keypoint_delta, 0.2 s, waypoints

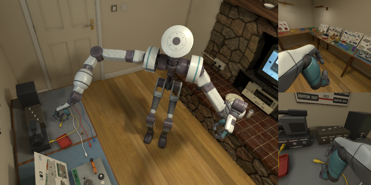R -577 1403 1108, -2 89 -45, -100 1 6, 17, tips 24 32 134, 26 84 136, 8 54 93. L 601 1101 814, -58 82 1, 2 0 100, 14, tips 24 -34 133, 26 -83 135, 8 -54 93. Base. Camera 2218, 5 68 73, 100 -7 0

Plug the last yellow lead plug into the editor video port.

R490514474508501503499500500t500500500i500500500m500500500 L500500500500500495500500504t500500500i500500500m500500500 B500500500
